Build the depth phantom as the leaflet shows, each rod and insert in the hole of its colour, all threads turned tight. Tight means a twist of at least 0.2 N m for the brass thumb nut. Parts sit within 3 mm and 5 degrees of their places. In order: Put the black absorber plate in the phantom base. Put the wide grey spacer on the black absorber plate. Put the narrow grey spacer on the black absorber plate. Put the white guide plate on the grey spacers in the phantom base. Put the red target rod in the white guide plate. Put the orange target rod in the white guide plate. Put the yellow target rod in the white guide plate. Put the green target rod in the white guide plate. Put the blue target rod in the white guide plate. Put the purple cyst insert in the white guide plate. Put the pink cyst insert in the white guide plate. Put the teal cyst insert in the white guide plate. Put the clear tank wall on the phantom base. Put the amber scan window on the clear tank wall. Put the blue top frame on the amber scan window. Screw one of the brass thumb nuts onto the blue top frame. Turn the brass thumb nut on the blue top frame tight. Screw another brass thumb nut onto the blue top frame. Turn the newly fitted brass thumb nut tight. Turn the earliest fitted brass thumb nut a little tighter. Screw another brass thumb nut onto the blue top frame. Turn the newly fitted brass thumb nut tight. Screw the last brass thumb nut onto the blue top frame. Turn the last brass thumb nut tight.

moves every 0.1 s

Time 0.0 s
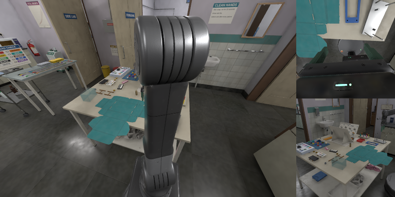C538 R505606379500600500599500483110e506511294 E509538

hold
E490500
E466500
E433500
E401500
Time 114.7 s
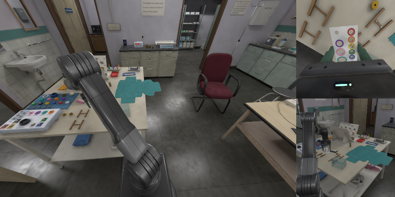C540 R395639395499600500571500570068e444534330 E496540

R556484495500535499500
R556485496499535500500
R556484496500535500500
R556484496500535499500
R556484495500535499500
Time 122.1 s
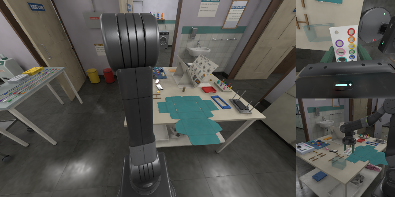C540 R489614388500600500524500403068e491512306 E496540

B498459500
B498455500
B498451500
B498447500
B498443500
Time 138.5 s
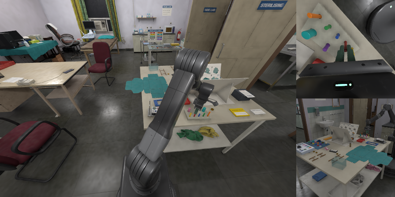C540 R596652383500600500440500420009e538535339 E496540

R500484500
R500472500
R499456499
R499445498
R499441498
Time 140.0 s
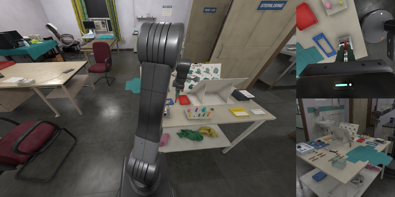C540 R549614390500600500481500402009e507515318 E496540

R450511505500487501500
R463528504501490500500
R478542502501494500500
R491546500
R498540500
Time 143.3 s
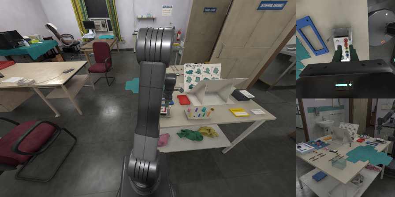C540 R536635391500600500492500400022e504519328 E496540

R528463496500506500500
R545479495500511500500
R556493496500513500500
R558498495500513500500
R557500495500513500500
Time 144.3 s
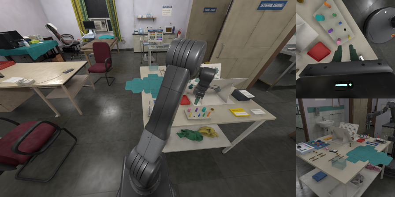C540 R592627386499600500450500413022e528526331 E496540

R556499495500513500500
R556500495500513500500
R556504495500513499500
R552510495500512499500
R536524496500508499500
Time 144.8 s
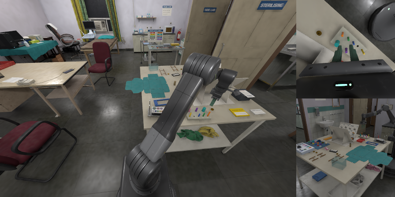C540 R621631384499600500432500427022e547538336 E496540

R519534498500505499500
R506531499
R501520499
R499509499
hold
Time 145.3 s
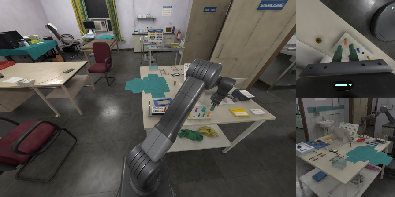C540 R625643384500600500430500429022e553545340 E496540

hold
hold
R498507500
R497516500
R498521500
R499520499
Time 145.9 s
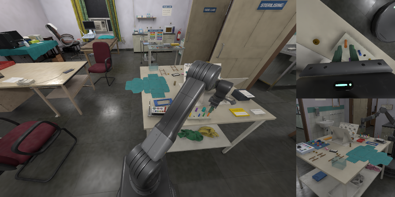C540 R624650384500600500430500429022e554547341 E496540

R499516499
R499512499
R499507499
hold
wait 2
R499498499500500500478
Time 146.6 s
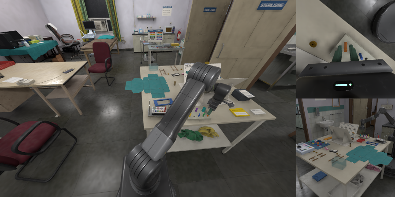C540 R624654384500600500430500429022e555549342 E496540

hold
hold
hold
hold
hold
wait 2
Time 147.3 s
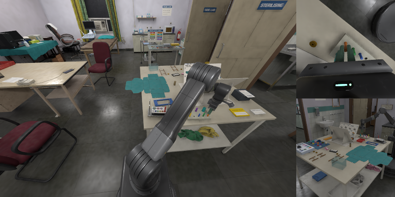C540 R624654384500600500430500429009e555549342 E496540

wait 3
R499497499
R499492499
R499485499
R499473499
R499458499
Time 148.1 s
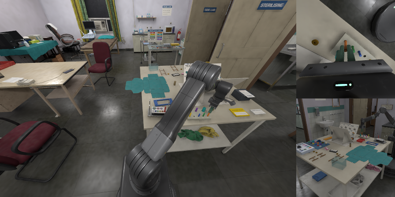C540 R624648384500600500430500429009e553546341 E496540

R499446499
R499443499
R493446499500499500500
R482452500500496500500
R467464502500493500500
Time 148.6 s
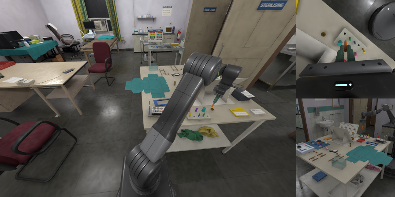C540 R622623384500600500431500428009e545536335 E496540

R453482503500490500500
R445495503500488501500
R443499503500488501500
R443499503500488500500
R443499503500488500500
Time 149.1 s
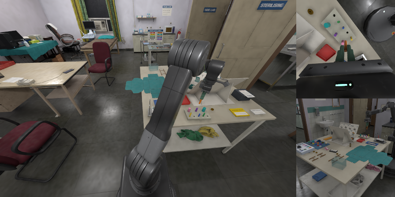C540 R594616387500600500448500415009e528525329 E496540

R443499502500488501500
R443499503500488501500
R443499503500488500500
R443499503500488500500
R443499503500488501500
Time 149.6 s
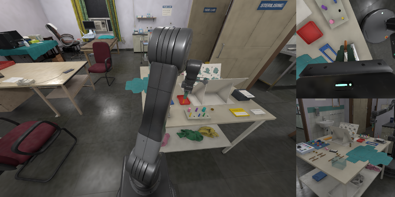C540 R564616389500600500468500405009e512517322 E496540

R443499503500488501500
R443500503500488500500
R443500503500487500500
R452511503500489501500
R467530502500493501500
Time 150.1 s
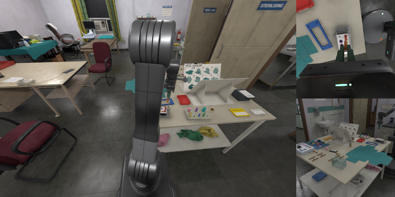C540 R535618391501600500490500400009e502514317 E496540

R482543501500496501500
R492546500
R498538500
R500526499
R500513499
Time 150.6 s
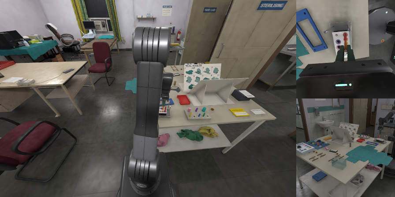C540 R530638391500600499494499400009e502518328 E496540

R500505499
hold
R500499499
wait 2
R500503499
R501506499
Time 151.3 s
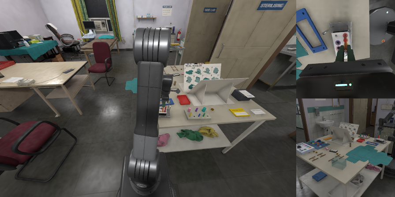C540 R530640391500600500494500400009e502519329 E496540

R500508499
R500509499
R500511499
R500513499
R499512499
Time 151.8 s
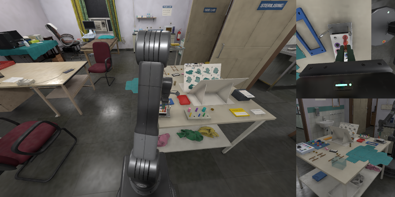C540 R530646391500600500494500400009e503521333 E496540

R499509499
R500505499
hold
hold
R500500499500500499514
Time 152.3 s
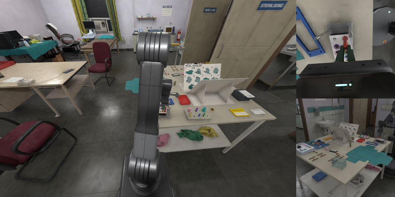C540 R530648391500600500494500400009e504522335 E496540

hold
hold
hold
hold
hold
R499494499
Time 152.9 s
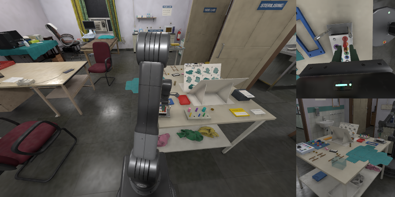C540 R530649391500600500494500400023e503522335 E496540

R499486499
R501474499
R503461498501501500500
R514458497501504500500
R531468495500508500500
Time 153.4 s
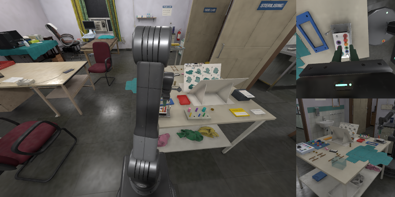C540 R531636391500600501493501400023e503517324 E496540

R544482493499512501500
R550493492499514501500
R552498492500514500500
R553500492500514499500
R553500492500514499500
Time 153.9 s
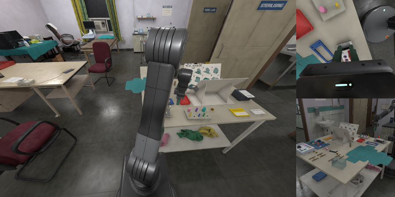C540 R559629387499600500467500405023e513519325 E496540

R552500492500514499500
R550503492500513499500
R548510493500513499500
R538520494500511500500
R522530496500506500500
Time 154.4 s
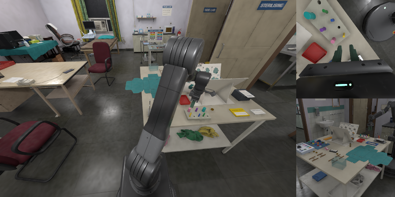C540 R584634383499600500446500416023e527525331 E496540

R508531498500502499500
R501523499
R499512499
hold
hold
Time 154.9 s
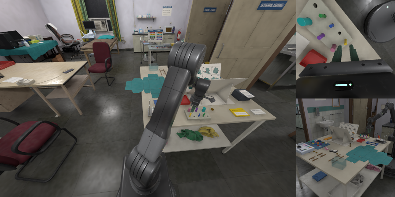C540 R587644383500600500444500417023e531529335 E496540

hold
R499508500
R498517500
R498521500
R499520499
